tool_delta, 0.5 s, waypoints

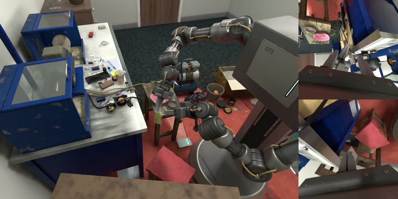R 48 749 660, -33 80 -51, 89 44 11, 2. L 119 683 583, -59 61 53, -80 -35 -49, 60. Camera 1456, 0 72 70, 100 0 0

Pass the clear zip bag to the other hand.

R500500500500500500499 L501500540500499500482
